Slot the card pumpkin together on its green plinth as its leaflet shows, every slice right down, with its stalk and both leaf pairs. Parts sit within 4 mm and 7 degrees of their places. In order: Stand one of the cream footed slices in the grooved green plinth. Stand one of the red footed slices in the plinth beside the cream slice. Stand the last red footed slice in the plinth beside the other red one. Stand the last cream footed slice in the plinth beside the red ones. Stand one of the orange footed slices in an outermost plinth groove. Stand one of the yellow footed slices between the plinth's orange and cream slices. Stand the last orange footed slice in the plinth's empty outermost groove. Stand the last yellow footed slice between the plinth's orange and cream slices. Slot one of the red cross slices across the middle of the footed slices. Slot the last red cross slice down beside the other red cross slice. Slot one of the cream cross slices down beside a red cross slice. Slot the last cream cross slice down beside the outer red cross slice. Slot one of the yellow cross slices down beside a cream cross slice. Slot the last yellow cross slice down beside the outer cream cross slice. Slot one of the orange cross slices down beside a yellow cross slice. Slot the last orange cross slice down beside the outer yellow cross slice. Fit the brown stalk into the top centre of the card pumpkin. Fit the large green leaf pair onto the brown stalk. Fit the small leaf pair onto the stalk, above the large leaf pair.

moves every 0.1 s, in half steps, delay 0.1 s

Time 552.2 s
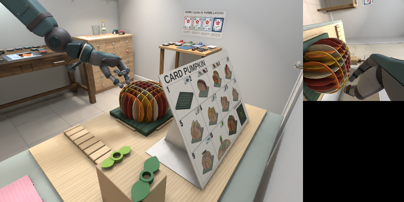C528 R476557391555574461570484569005t515532625i516561626m507543572e370458382

R457478488519516521500t500498500i500503500
R459478488519518521500
R459480488519518521500t500497500i500502500
R459480488519518521500
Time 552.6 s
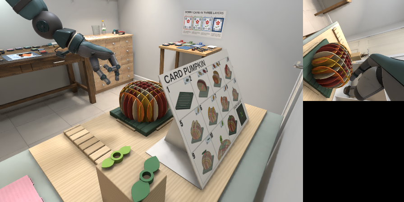C528 R467553389539586467580486558008t515530625i516564626m507544574e369444381

R459480490519520521500t500497500i499502500
R459480490517520520500
R459480488515520520500t500498500i500503500
R461480489516520518500
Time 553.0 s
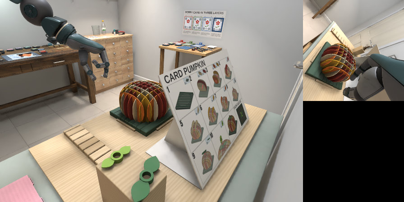C528 R457549387521594475589492544012t515527625i515566626m507544574e367434379

R465482491514520516500t500498500
R471486492510516513500
R479492493507512511500
R490496497503506506500
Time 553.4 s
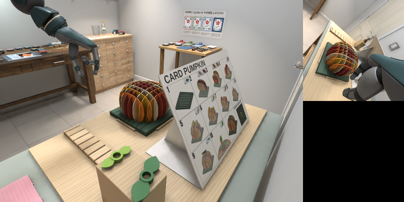C528 R449546386507598483595499531015t515525625i515568626m507544574e364425378

hold
hold
R500500500500500500500
hold
B502500499
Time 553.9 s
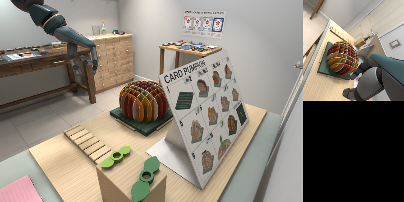C528 R448546386506598483595500530015t515525625i515568626m507544574e364425378

B506500497
R500500502 B510500494
B514500492
B518500491
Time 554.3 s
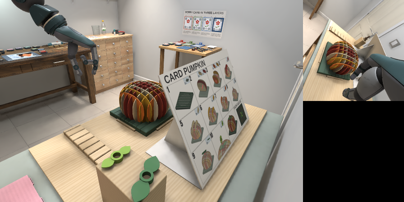C528 R449546386506598483596500529015t515525625i515568626m507544574e364425379

B522500489
B527500486
B531500484
B534500482
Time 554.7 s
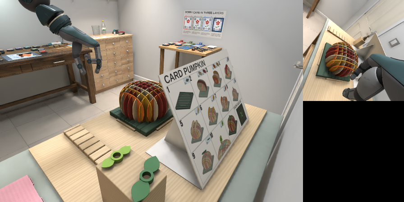C528 R451546389505598483597499526015t515525625i515568626m507544574e366425386

B537499479
R500500498 B541499476
B545499476
B549499474
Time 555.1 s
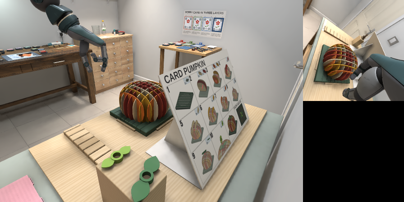C528 R455546394504598483598499520015t515525625i515568626m507544574e370425396

R500500502 B552499471
B554499470
B557498468
B560498466
